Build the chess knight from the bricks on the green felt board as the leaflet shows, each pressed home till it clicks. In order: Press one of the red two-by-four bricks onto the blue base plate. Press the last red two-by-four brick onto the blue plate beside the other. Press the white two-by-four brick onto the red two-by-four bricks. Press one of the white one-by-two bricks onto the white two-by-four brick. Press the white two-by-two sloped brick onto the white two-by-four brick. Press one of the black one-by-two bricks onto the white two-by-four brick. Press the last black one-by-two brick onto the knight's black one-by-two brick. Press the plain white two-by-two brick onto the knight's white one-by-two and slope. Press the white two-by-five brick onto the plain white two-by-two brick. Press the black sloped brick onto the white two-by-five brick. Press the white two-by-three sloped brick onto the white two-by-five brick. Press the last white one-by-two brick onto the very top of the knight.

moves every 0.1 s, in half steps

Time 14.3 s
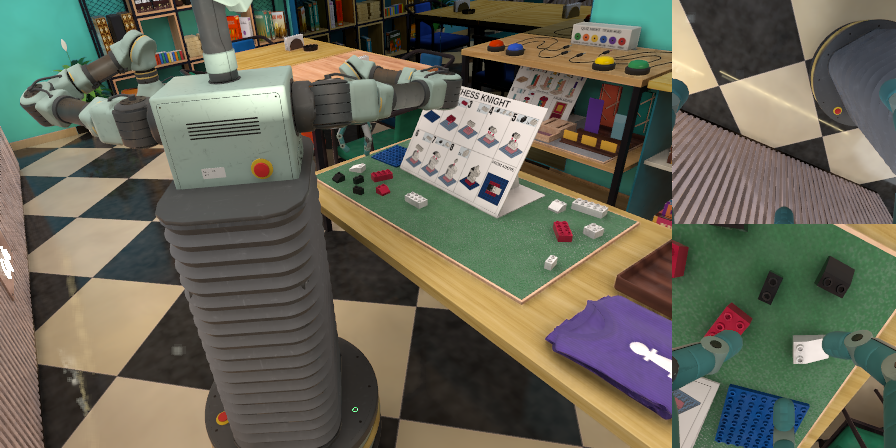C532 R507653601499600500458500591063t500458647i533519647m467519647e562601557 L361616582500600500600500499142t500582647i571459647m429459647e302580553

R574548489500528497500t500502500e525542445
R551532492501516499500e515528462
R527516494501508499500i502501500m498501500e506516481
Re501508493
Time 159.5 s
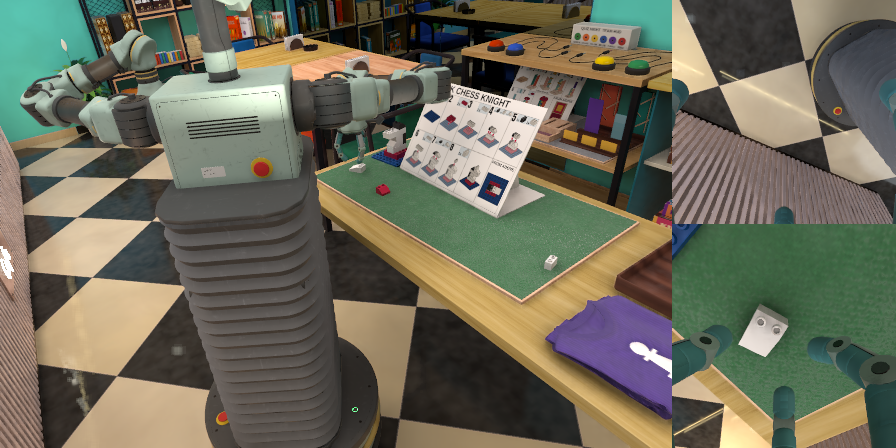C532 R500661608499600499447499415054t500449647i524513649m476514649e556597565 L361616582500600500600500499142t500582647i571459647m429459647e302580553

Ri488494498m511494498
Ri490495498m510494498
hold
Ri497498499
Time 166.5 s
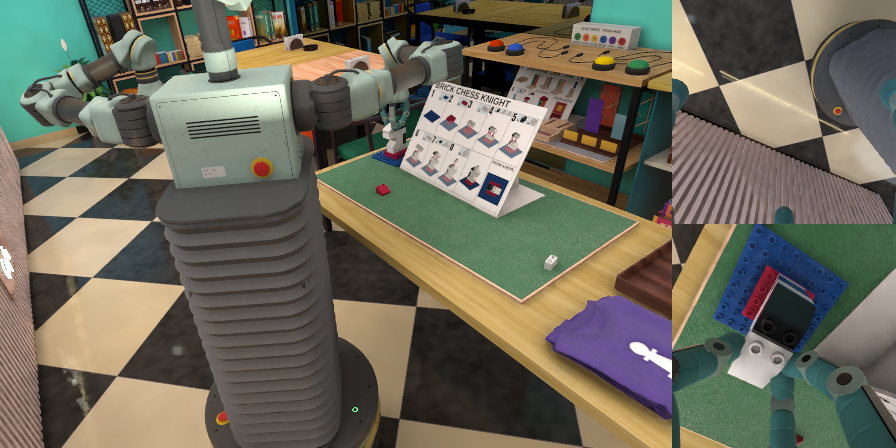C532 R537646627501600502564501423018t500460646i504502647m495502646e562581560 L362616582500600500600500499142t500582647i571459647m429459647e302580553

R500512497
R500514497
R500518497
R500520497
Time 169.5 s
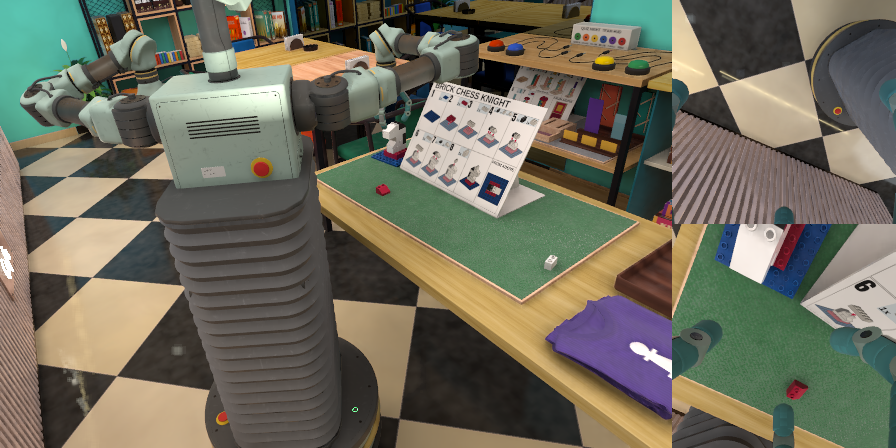C532 R530633605502600503556501417084t500443647i540523647m460523646e570576546 L361616582500600500600500499142t500582647i571459647m429459647e302580553

R553520336497564500500t500506500
R566526339496572502500t500507500
R573528340499578501500t500506500
R578528341499584501500t500504500
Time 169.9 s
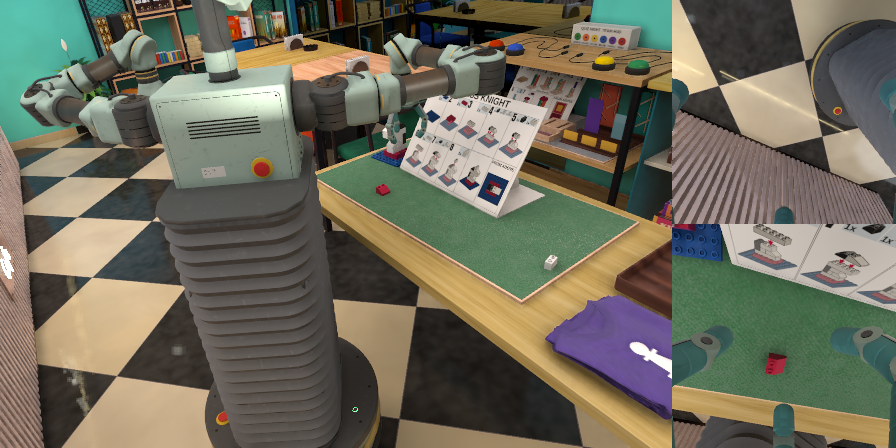C532 R540637580502600501523501403079t500451647i541523647m460523646e579581522 L362616582500600500600500499142t500582647i571459647m429459647e302580553

R579528343499586501500
R578528341499588501500e492538308
R576528343497584500500
R576528343499582501500
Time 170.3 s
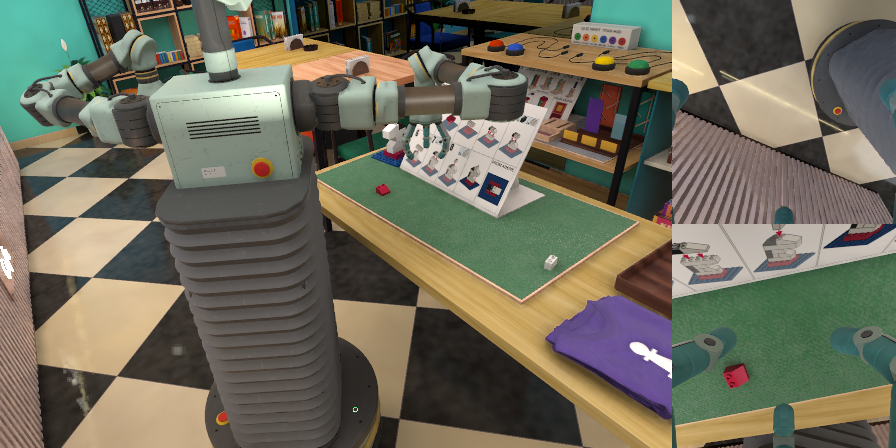C532 R552642556501600500476501403078t500453647i541523647m460523646e579587491 L362616582500600500600500499142t500582647i571459647m429459647e302580553

R576528343499576501500
R578528341499568501500e428526320
R579528343497558500500e419518333
R579528343497546500500e409514346
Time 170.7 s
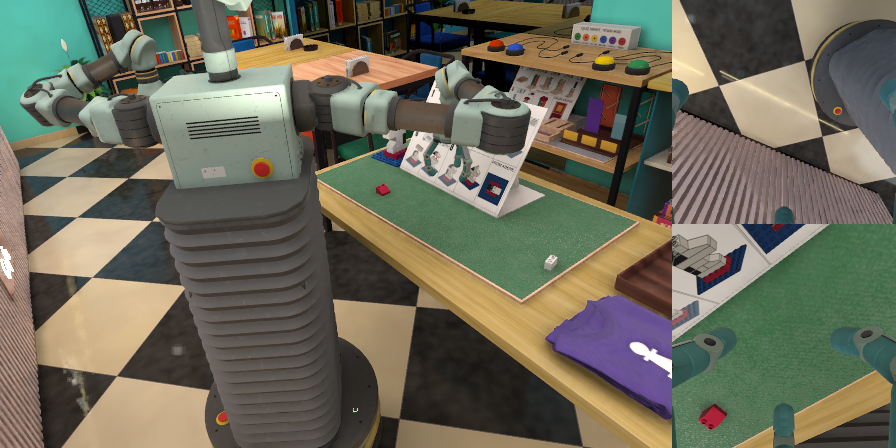C532 R563646535500600500444500417078t500453647i541523647m460523646e569591462 L362616582500600500600500499142t500582647i571459647m429459647e302580553

R578528341499530499500e405502364
R578528341e404494379
R578528341e406490395
R578528344e415484413
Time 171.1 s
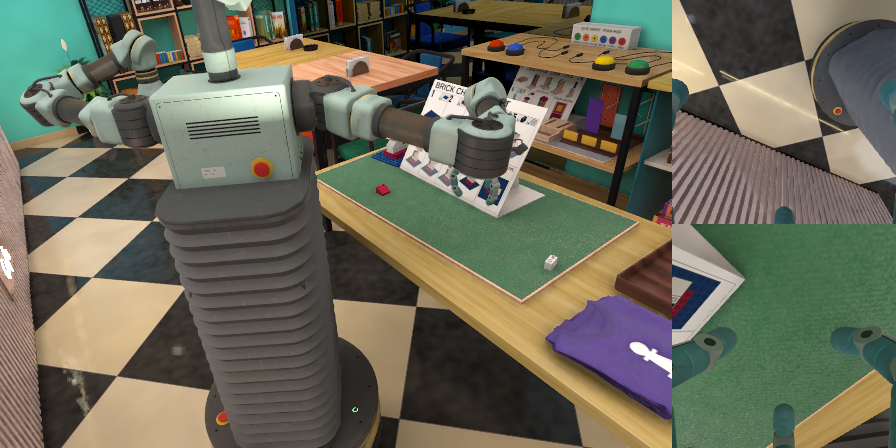C532 R577651508499600499431499427078t500453647i541523647m460523646e554591442 L362616582500600500600500499142t500582647i571459647m429459647e302581553

R572524357e430482434
R564522372e452448454
R556522384e472400477
R560522376e484370494
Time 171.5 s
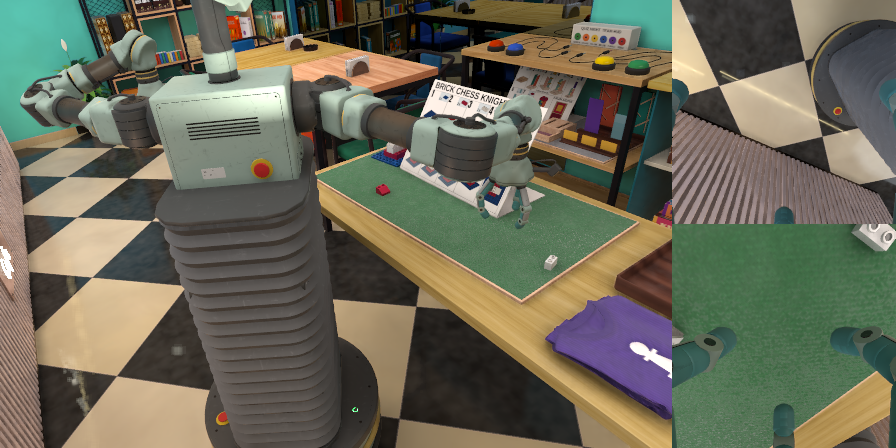C532 R588656487499600499431499427078t500453647i541523647m460523646e545585433 L362616582500600500600500499142t500582647i571459647m429459647e302581553

R567522369e493386505
R566520369e499430507
R560516382e496468502
R546512410
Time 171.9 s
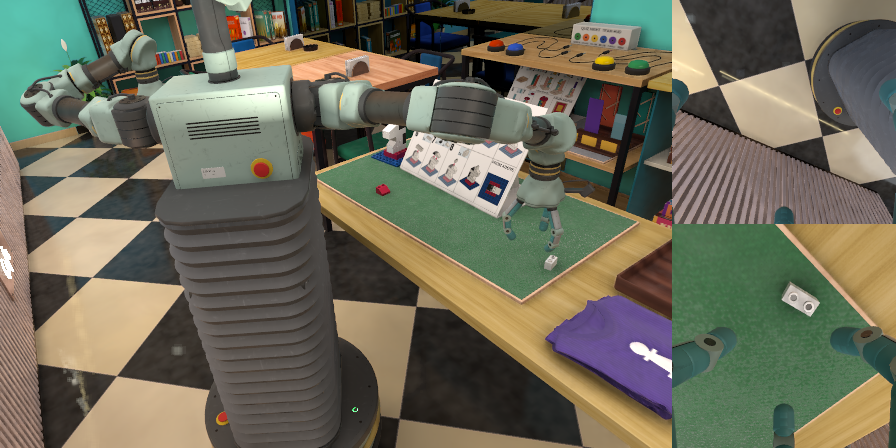C532 R597659467499600499431499427078t500453647i541523647m460523646e544571433 L362616582500600500600500499142t500582647i571459647m429459647e302580553

R531508436
R516504464
hold
hold
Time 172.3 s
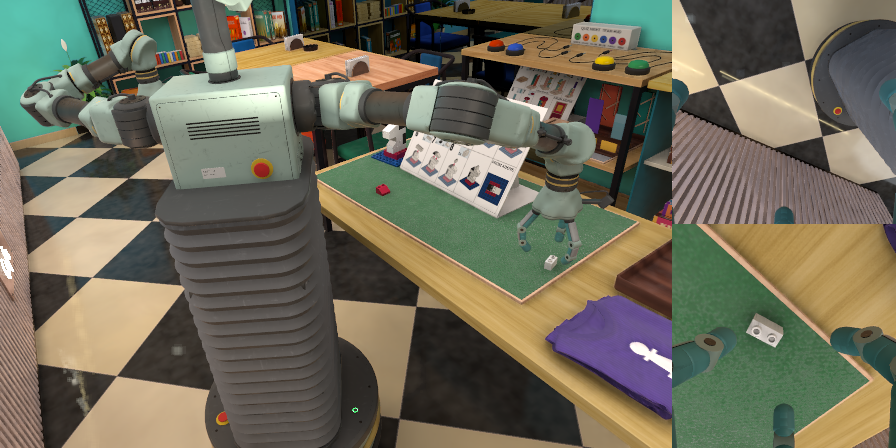C532 R601661460500600499431499427078t500453647i541523647m460523646e544571433 L362616582500600500600500499142t500582647i571459647m429459647e302581553

hold
R500498497
hold
Rt500497500i490495500m509495500
Ri493497503m507496503
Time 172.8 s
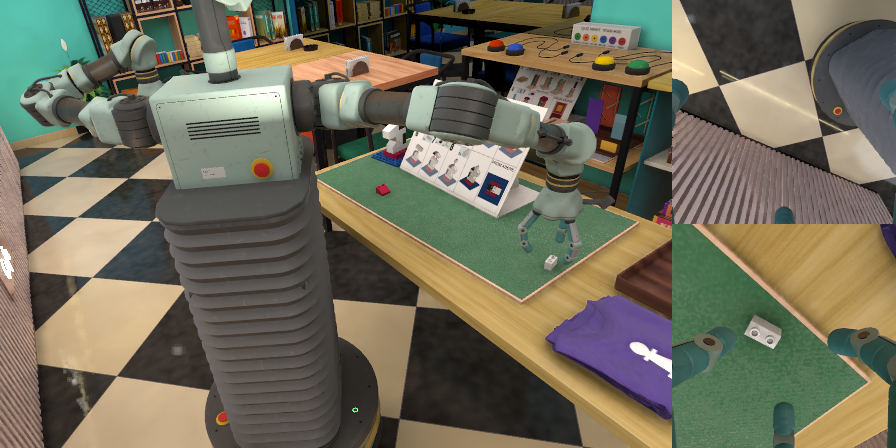C532 R602661459500600499431499427073t500451647i536521647m464521647e544571433 L362616582500600500600500499142t500582647i571459647m429459647e302581553

Ri493496503m507496503
Ri493496502m507496502
Ri490494500m510494500
Ri489494499m511494499
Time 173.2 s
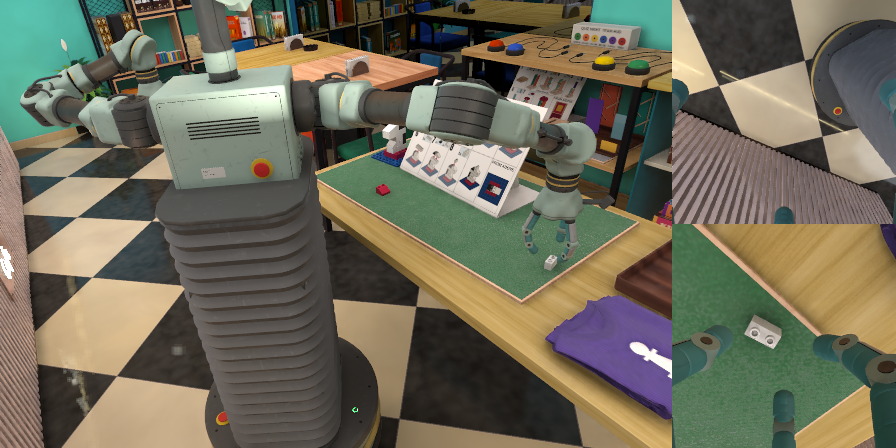C532 R602661459500600499431499427059t500450647i527516649m473515649e544571433 L362616582500600500600500499142t500582647i571459647m429459647e302581553

Ri489494499m511494499
Ri489494498m511494498
Ri490494498m510494498
hold
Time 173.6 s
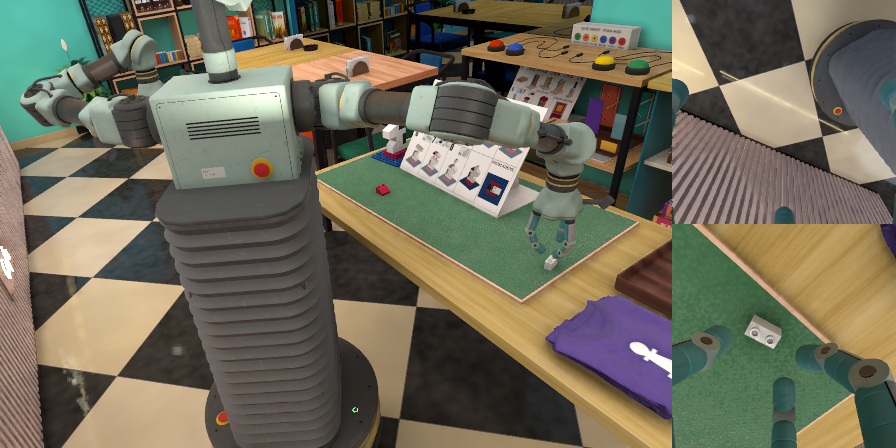C532 R602661459500600499431499427040t500450647i515509647m485508647e544571433 L362616582500600500600500499142t500582647i571459647m429459647e302581553

hold
hold
R499510499i499499500e504498504
R497524500501502501500e509498508
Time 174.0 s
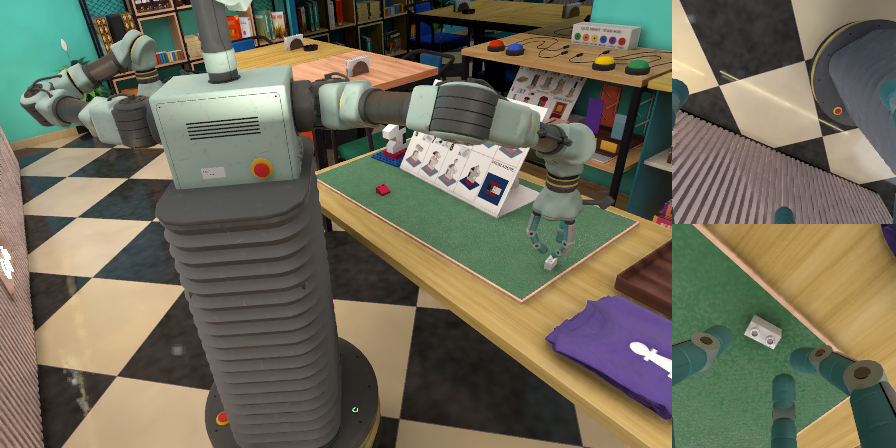C532 R602661459500600499431499427036t500450647i512507647m488507647e544571433 L362616582500600500600500499142t500582647i571459647m429459647e302581553

R499542501e519504515
R499550501e521508516
R499552501e518512513
R499544499
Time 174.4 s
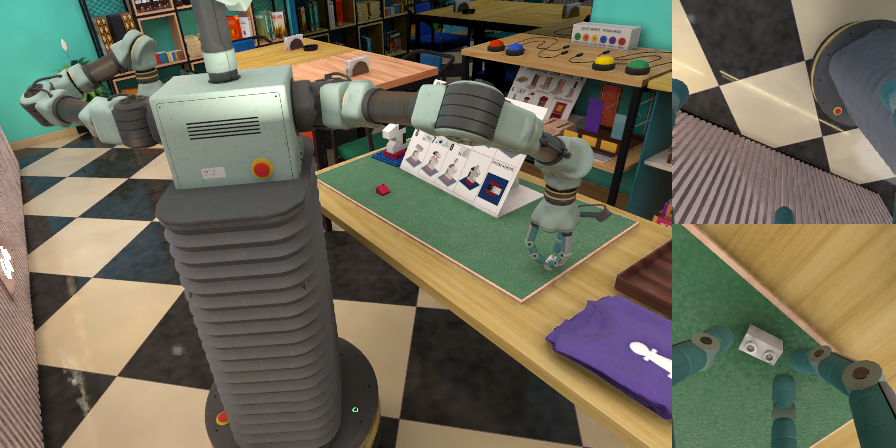C532 R601668460499600500431499428036t500450647i512507647m488507647e547572436 L362616582500600500600500499142t500582647i571459647m429459647e302581553

R499528499
hold
R499504499501500499500
hold
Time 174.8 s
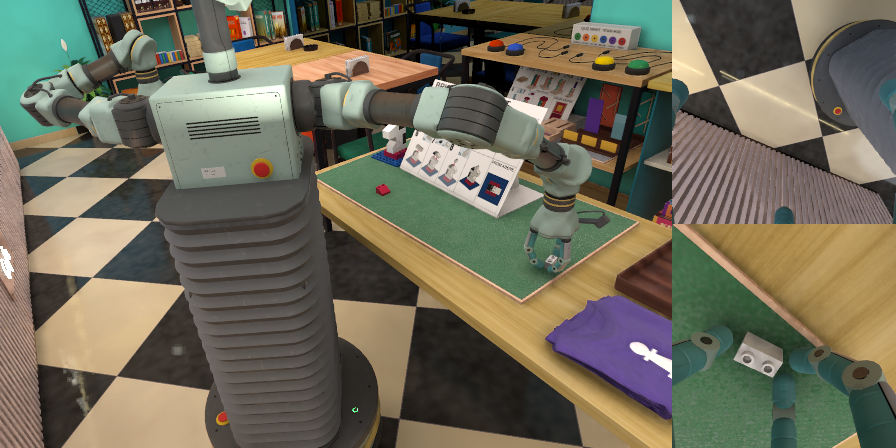C532 R602672460500600500431500428036t500450647i512507647m488507647e548574436 L362616582500600500600500499142t500582647i571459647m429459647e302580553

hold
hold
Rt500505500i495497500m504498500
hold
Rt500505500i495497500m505497500
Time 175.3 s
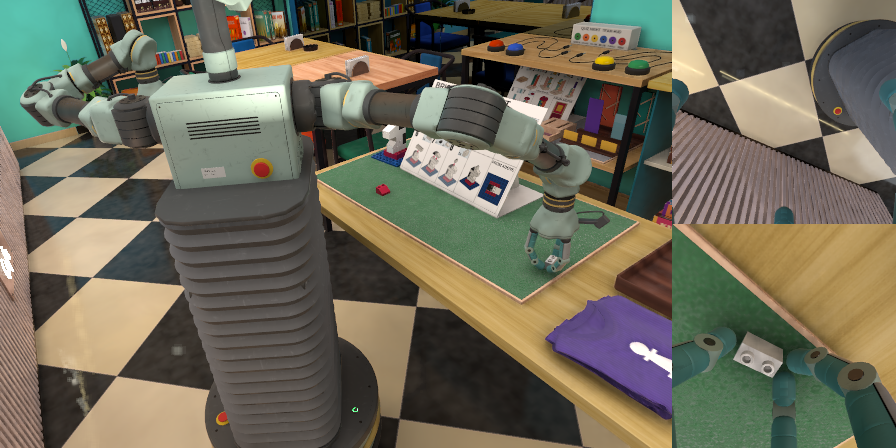C532 R601672460500600500431500428030t500453647i509505647m490506647e548574436 L362616582500600500600500499142t500582647i571459647m429459647e302580553

Rt500505500i495497500m505497500
Rt500505500m505497500
Rt500505500
Rt500505499i492496495m507496496
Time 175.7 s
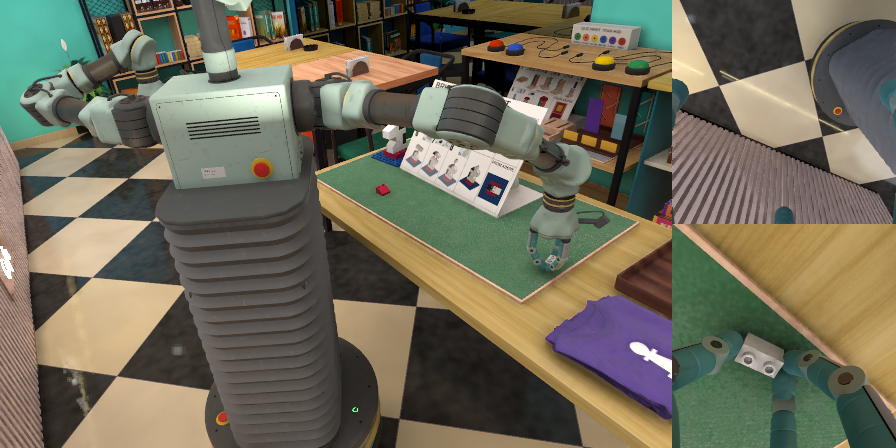C532 R601672460500600500431500428022t500458647i506503648m493504648e548574436 L362616582500600500600500499142t500582647i571459647m429459647e302580553

Rt500515496i480489485m519489486
Rt500525492i470483474m529484475
Rt500528490i468482470m531483471
R499492499t500528490i467482470m532483471
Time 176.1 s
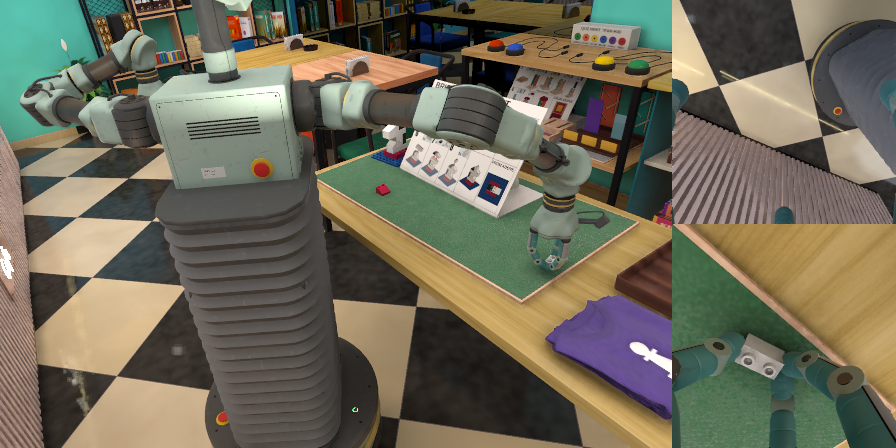C532 R601672460500600500431500428018t500460646i505502646m495502646e548574436 L362616582500600500600500499142t500582647i571459647m429459647e302580553

R499482499
R496464507e502458510
R488444522e501436514
R477430549500494500500e501430517
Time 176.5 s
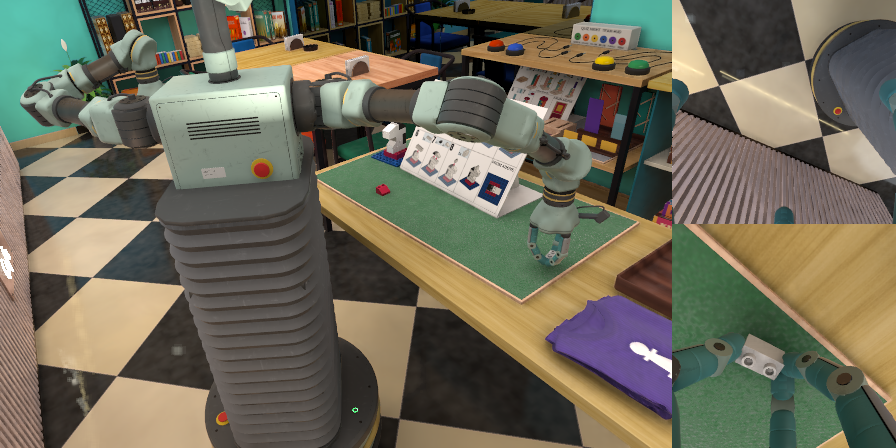C532 R601668461500600500430500428018t500460646i504502646m495502646e548569437 L362616582500600500600500499142t500582647i571459647m429459647e302581553

R461428583500488500500
R447438613500482500500
R438452635500476500500
R433464647501472501500e529464542
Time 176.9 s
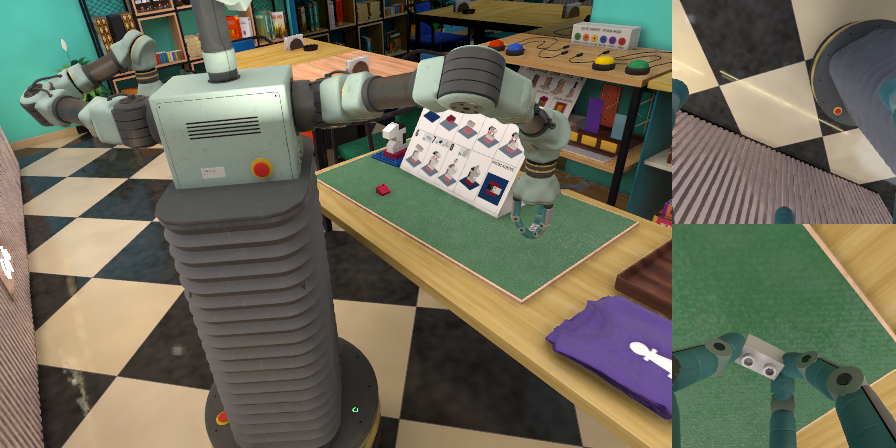C532 R594658476500600500437500423018t500460646i504502646m495502646e549559441 L362616582500600500600500499142t500582647i571459647m429459647e302580553

R429470651501468501500e538474550
R429474651501464501500e546484557
R429476651501460501500e553488569
R429476651501456501500e559496577
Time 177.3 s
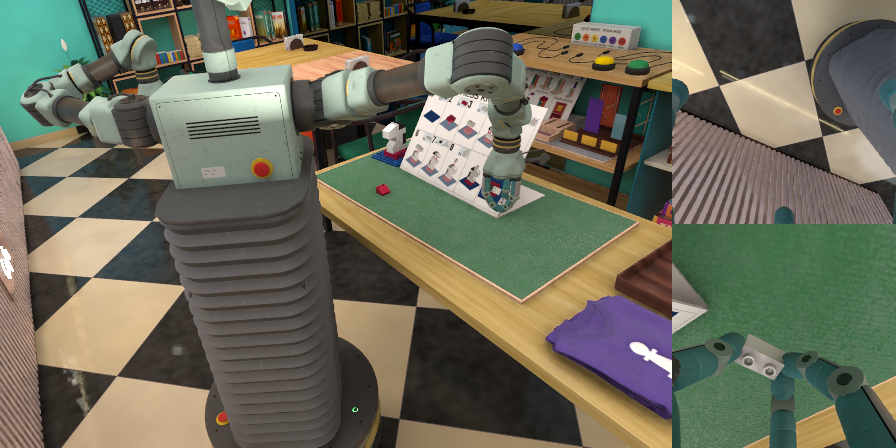C532 R584654500500600500452500412018t500461646i504502646m495502646e556555449 L362616582500600500600500499142t500582647i571459647m429459647e302580553

R428476653501454501500e563504589
R428476653500452500500e566512597
R428478653500452500500e568522607
R429478651500450500500e567532617
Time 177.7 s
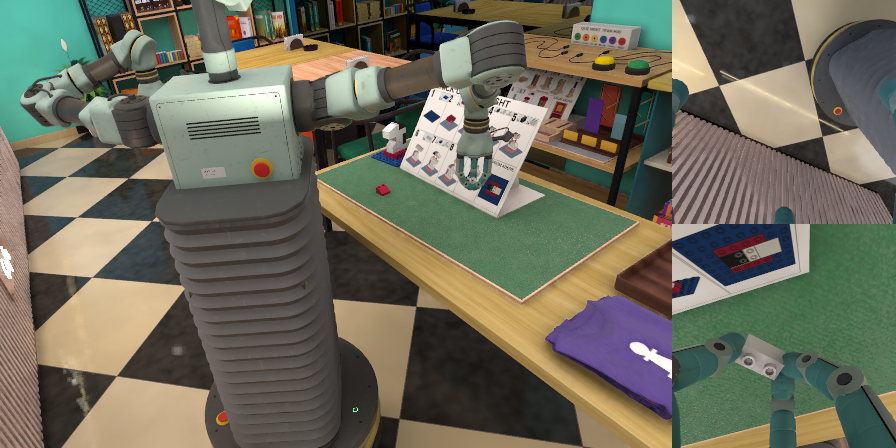C532 R573650524500600499475499403018t500461646i504502646m495502646e566556464 L362616582500600500600500499142t500582647i571459647m429459647e302581553

R429476651501448501500e563540624
R429476651501448501500e560554631
R428476653501448501500e554570640
R429476654501450501500
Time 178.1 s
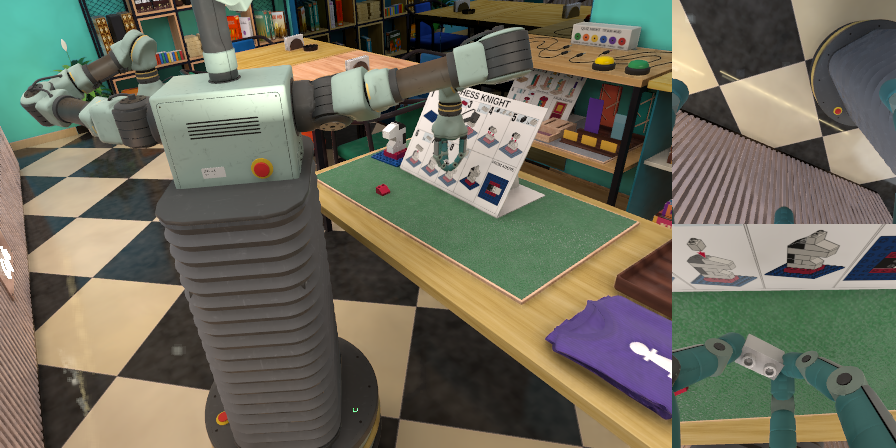C532 R562647548500600499503499400018t500461646i504502646m495502646e576563484 L362616582500600500600500499142t500582647i571459647m429459647e302580553

R432476654501452501500
R435474654503452500500
R438474654503454500500
R443472656501456501500e484630679
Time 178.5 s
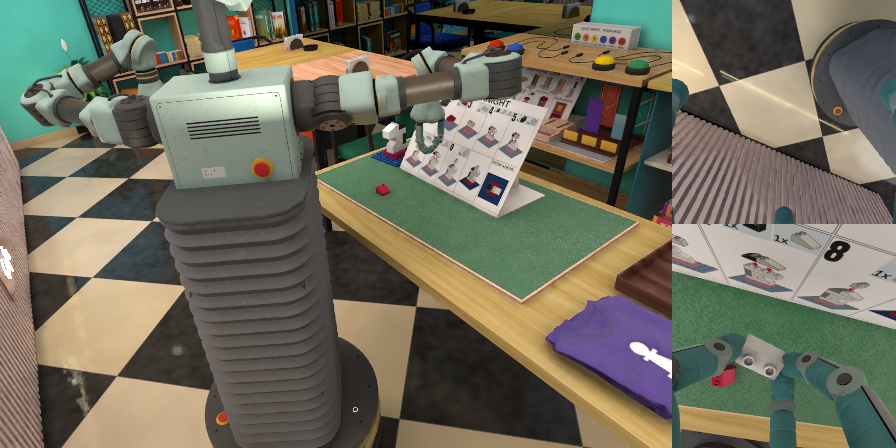C532 R552644573500600500530500405018t500461646i504502646m495502646e580581508 L362616582500600500600500499142t500582647i571459647m429459647e302580553

R446470659500460500500e467604680
R451466660500462500500e452568680
R455466661501464499500
R461466661501468499500
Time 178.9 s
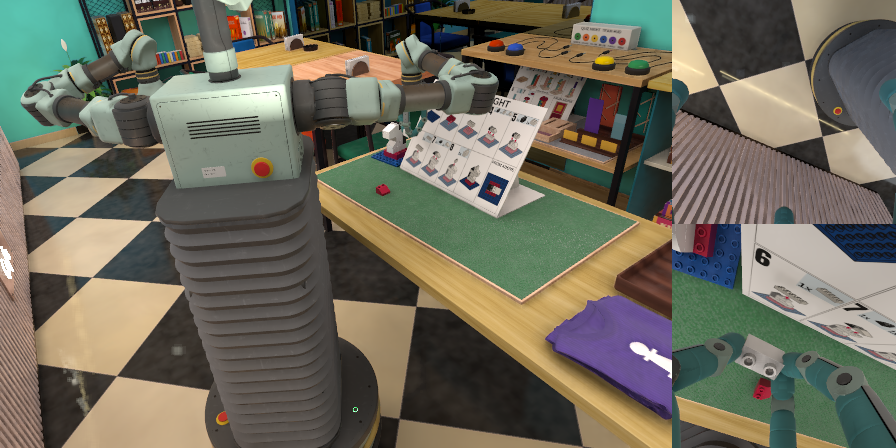C532 R545639598499600500549500413018t500461646i504502646m495502646e575594535 L362616582500600500600500499142t500582647i571459647m429459647e302580553

R465470656501472499500
R471480643501478499500e429476630
R477492622501484499500e435474606
R484506590501490499500
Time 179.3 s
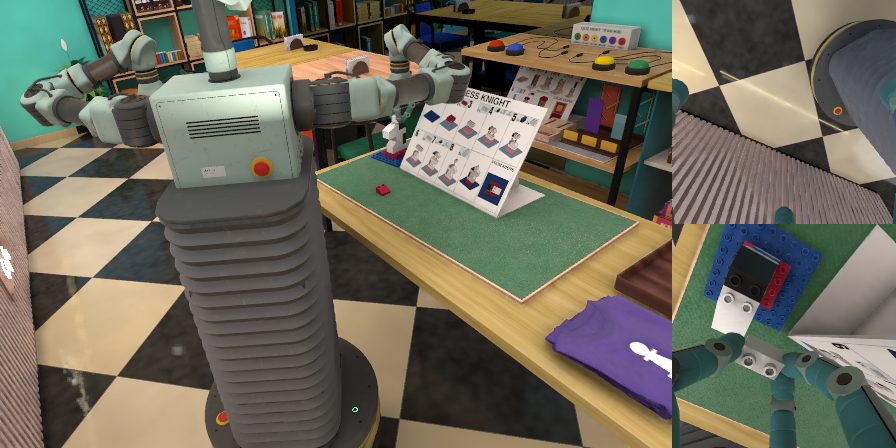C532 R540636621499600499560500420018t500461646i504502646m495502646e564592557 L362616582500600500600500499142t500582647i571459647m429459647e302580553

R490516556
R494518527
hold
R500506500
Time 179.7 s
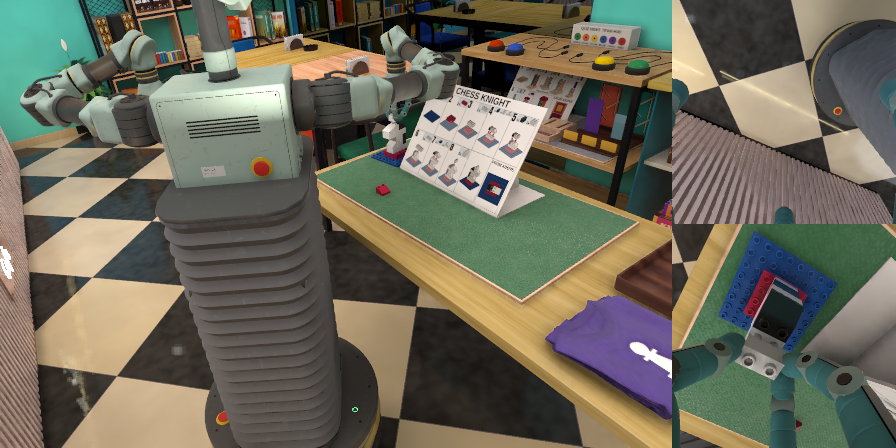C532 R539639629500600499562500422018t500461646i504502646m495502646e560592562 L361616582500600500600500499142t500582647i571459647m429459647e302580553

hold
hold
hold
R499498499501498499500
R500500497
